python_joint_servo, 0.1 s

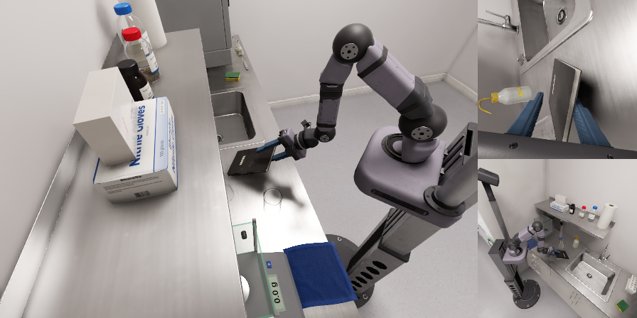R joints -9 45 141 -10 -58 92, 500 114 1012, 74 27 -61, -59 -16 -79, 54. Torso joints 983. Camera 160 688 1763, 42 -50 -76, -82 -57 -7
arm.servo_j([-0.163, 0.784, 2.452, -0.177, -1.005, 1.602])
arm.gripper.move(0.054)
torso.move(0.983)

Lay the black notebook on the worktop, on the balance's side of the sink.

arm.servo_j([-0.157, 0.916, 2.440, -0.170, -1.122, 1.577])
arm.gripper.move(0.057)
